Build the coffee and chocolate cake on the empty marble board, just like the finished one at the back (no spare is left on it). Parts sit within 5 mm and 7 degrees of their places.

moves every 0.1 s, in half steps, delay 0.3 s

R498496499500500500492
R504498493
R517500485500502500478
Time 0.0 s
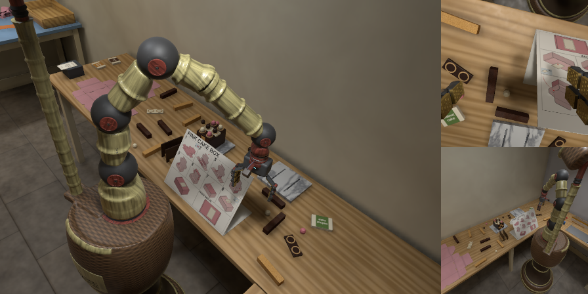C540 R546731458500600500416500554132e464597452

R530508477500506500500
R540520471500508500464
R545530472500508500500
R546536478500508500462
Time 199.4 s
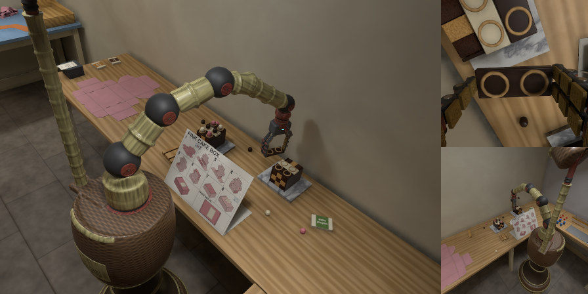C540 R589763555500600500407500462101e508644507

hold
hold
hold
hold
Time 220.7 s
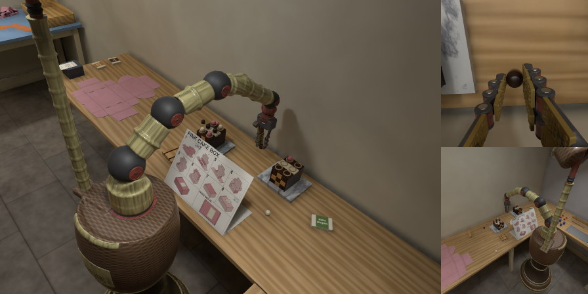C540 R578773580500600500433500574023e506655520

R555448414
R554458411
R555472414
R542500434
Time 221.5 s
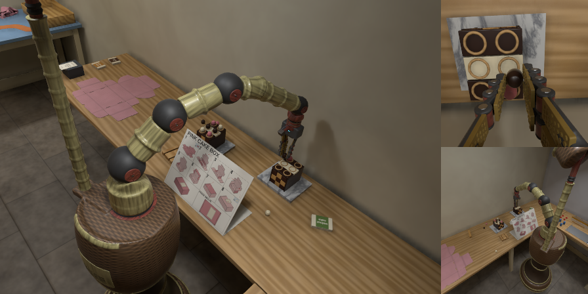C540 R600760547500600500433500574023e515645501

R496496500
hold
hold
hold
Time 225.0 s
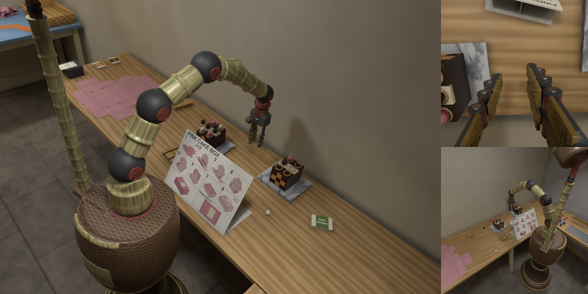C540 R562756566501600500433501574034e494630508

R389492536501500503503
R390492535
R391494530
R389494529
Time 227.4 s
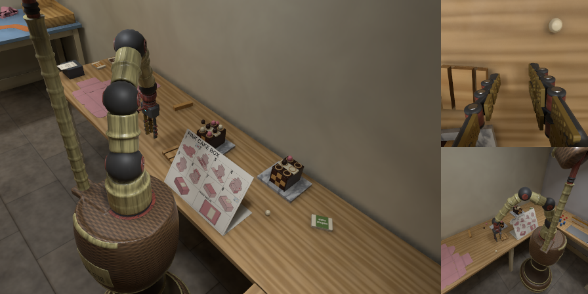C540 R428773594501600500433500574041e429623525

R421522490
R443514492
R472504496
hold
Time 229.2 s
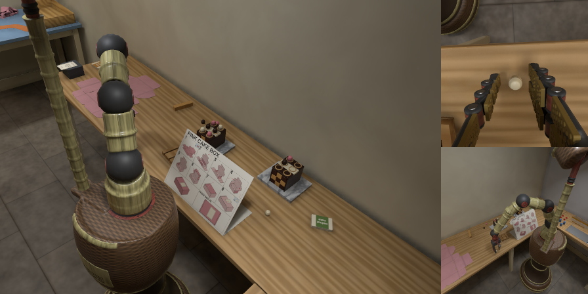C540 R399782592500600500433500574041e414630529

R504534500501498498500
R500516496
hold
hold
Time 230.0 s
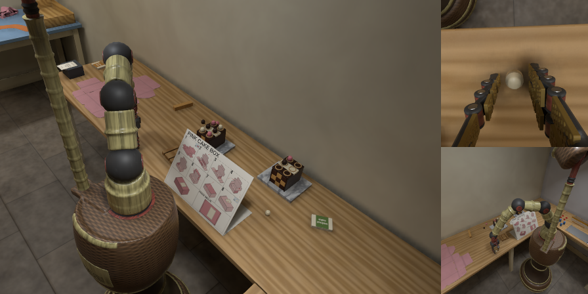C540 R404795597500600500432500573041e415640537

hold
hold
hold
hold
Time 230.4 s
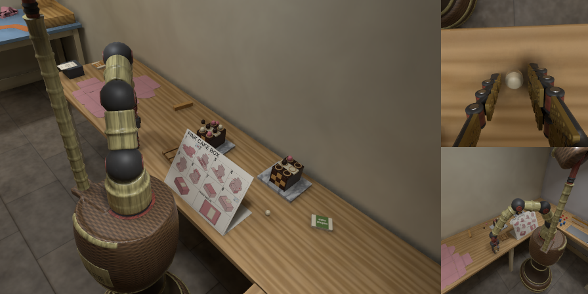C540 R404795597500600500432500573038e415640537

hold
R501496498502500501497
hold
hold
hold
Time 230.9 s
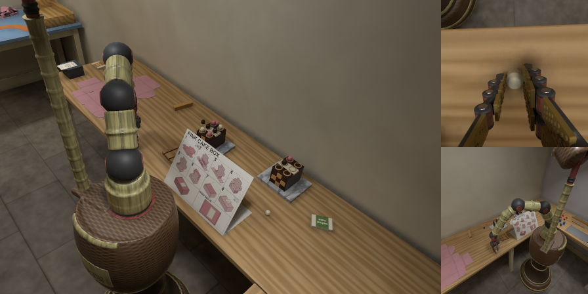C540 R404795597500600500432500573024e415640537

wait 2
R502470497
R511444498
R540428500
R575436498
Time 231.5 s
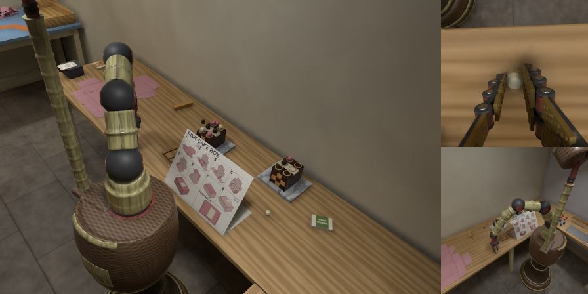C540 R404795597500600500432500573023e416640537

R603444499
R609452500
R611456497
R609456493
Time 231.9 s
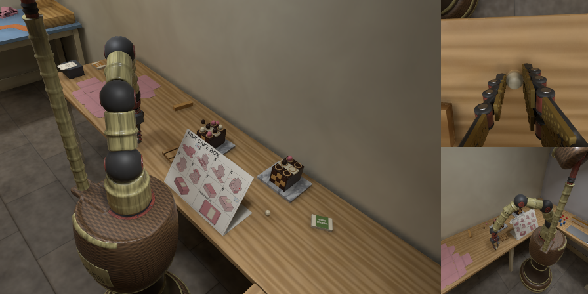C540 R412784597500600501432499573023e421632532

R610454491
R612456488
R611456485
R611456485
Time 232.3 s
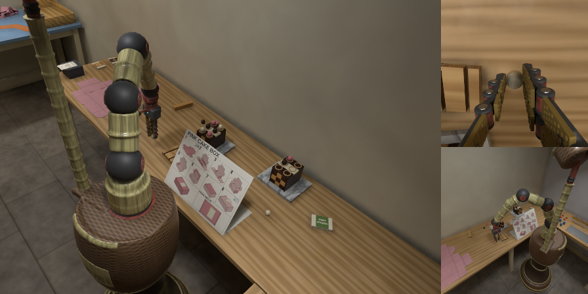C540 R434775597499600501432499573023e433626528

R610456484
R611456483
R610454480
R609456477
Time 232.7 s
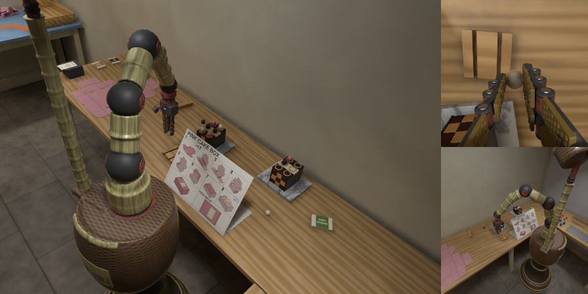C540 R454768594499600501432499573023e444621523

R609460474
R610466473
R612474469
R611484466
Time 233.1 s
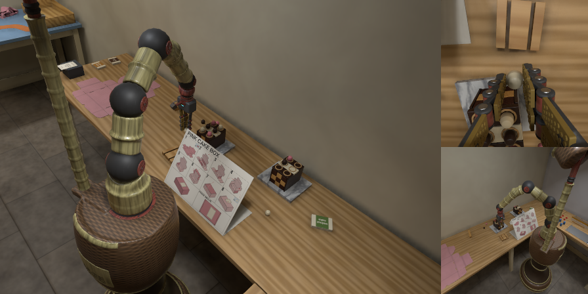C540 R476760591499600501432499573023e454618517

R612492462
R613496460
R612500458
R611500456
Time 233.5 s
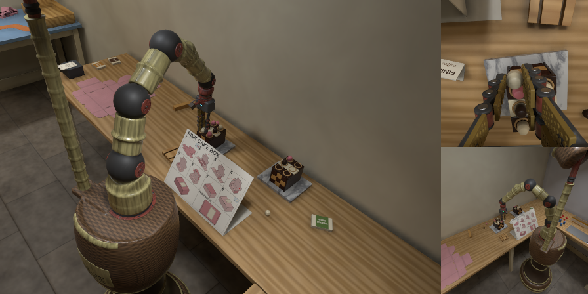C540 R501754585500600501432499573023e464617513

R608502453
R607500452
R606502449
R606500449
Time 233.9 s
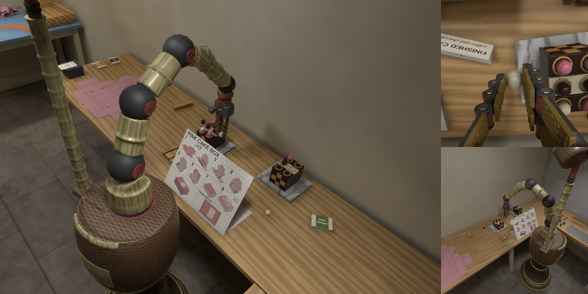C540 R521754578500600501432499573023e474619510

R604502445
R603502442
R601502441
R600500440
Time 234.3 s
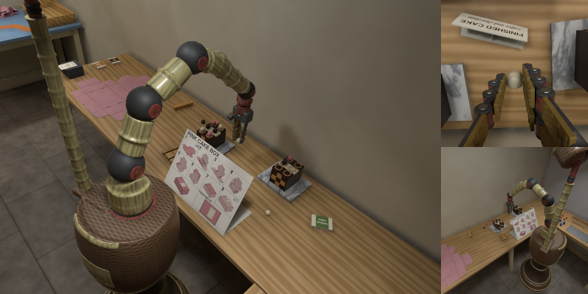C540 R546755567500600501432499573023e486623507

R599500437
R596502435
R596502435
R587506437
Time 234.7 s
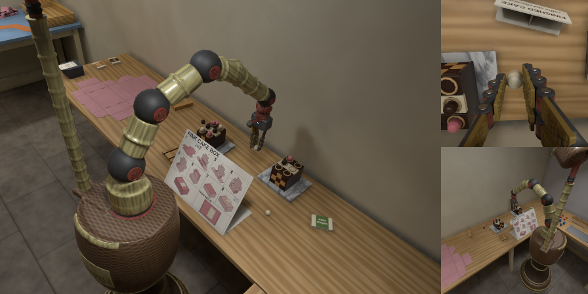C540 R564756557500600501432499573023e497628502

R567518450
R541530469
R514530485
R502516494
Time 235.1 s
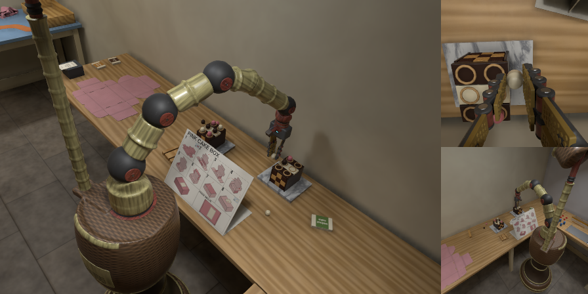C540 R587757542500600501432499573023e508634496

hold
hold
R497496501
R497498501
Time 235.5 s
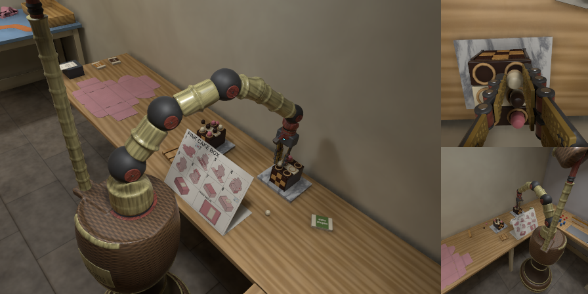C540 R593763538500600500432500573023e512639495

hold
hold
hold
R493494500
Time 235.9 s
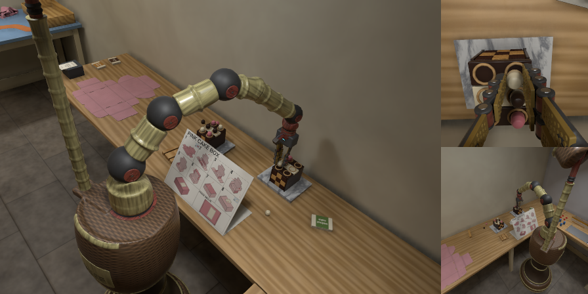C540 R593763538500600500432500573023e512639495

hold
hold
hold
R497508501
R497518501
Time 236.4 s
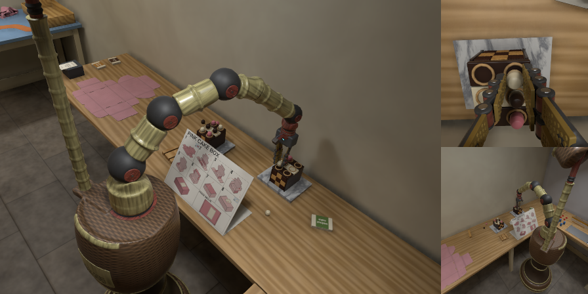C540 R592763538501600500432500573023e512639495

R497522501
R497514501500500500508
R498506499
hold
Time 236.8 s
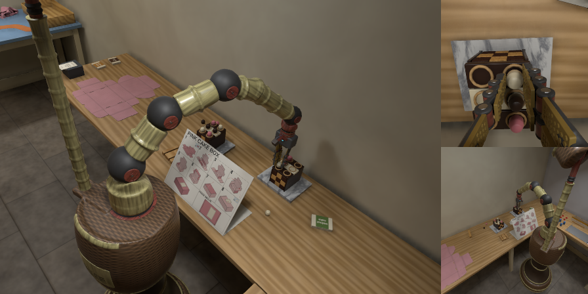C540 R592766538500600500432500573023e512640496

hold
hold
hold
hold
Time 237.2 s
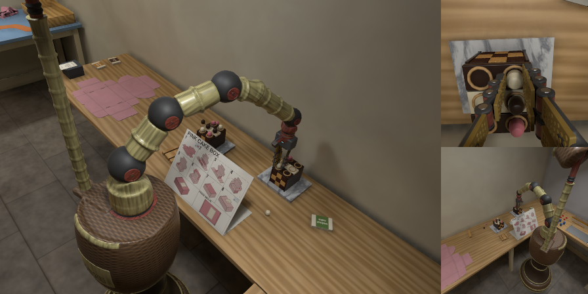C540 R592767538500600500432500573024e513641496

hold
R495472497
R492452486
R485442457500500500503
R472458425500500500505
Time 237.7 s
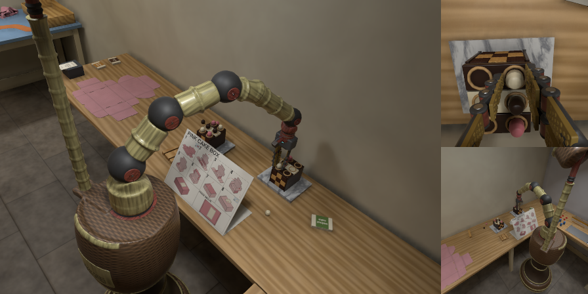C540 R592767538500600500432500573031e513642496

R467480406
R467500399499500502507
R466518400
R468524401499500502503
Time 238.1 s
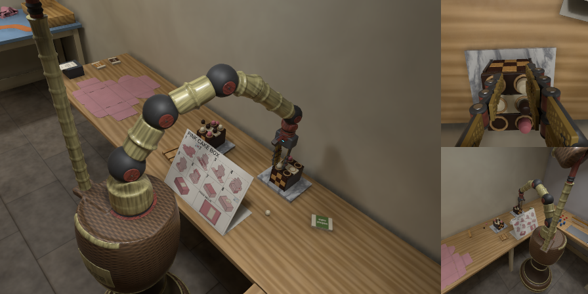C540 R589758528501600501432500573034e509633491

R466526400
R466528400
R467536410
R472548425
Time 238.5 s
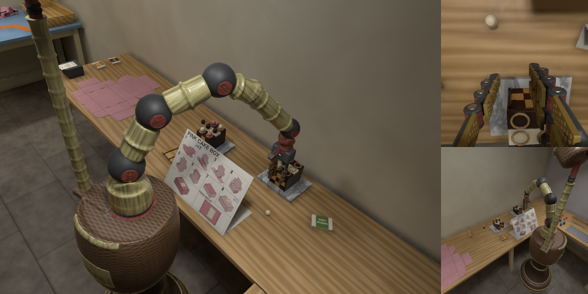C540 R583763508500600501432499573042e506627481

R481548448
R489540469
R492520486
hold
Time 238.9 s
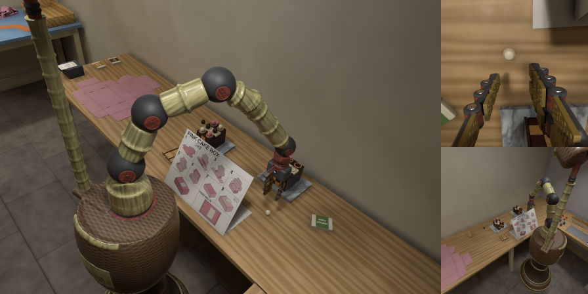C540 R577771491500600501432499573042e506626473

hold
hold
R498496499500502500500
hold
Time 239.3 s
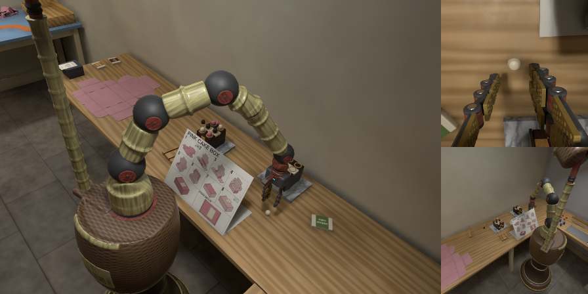C540 R576776488500600500432500573042e508629471

hold
R497524501
R497550501
R496576500
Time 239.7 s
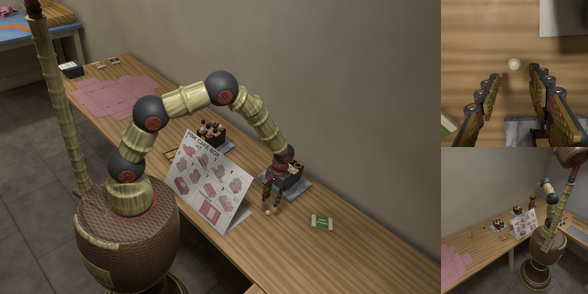C540 R577776488500600500433500574042e508629471

R500578500
R497568498
R497546498
R497520498
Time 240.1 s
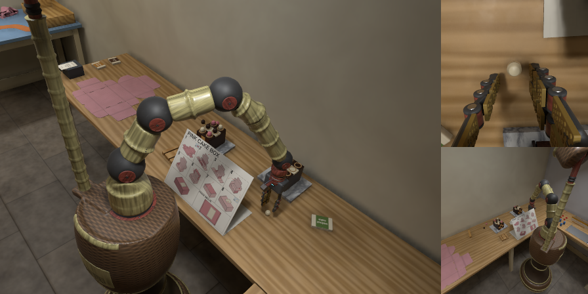C540 R577787488499600500433500574042e512634472

R496504500
hold
R497496501500500500480
hold
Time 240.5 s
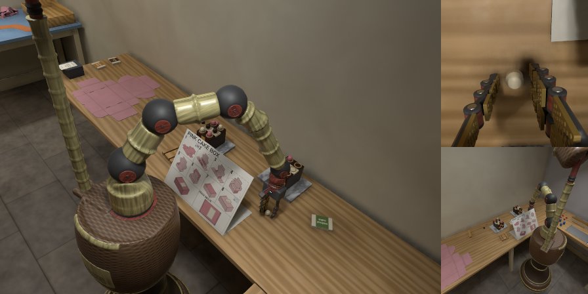C540 R577796488499600500433500574042e516642473

hold
hold
hold
hold
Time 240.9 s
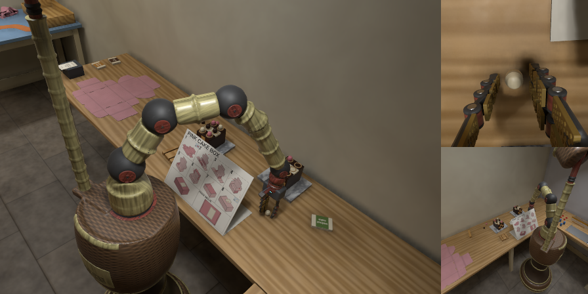C540 R577796488500600500433500574042e516642473

hold
hold
R498496499500500500496
hold
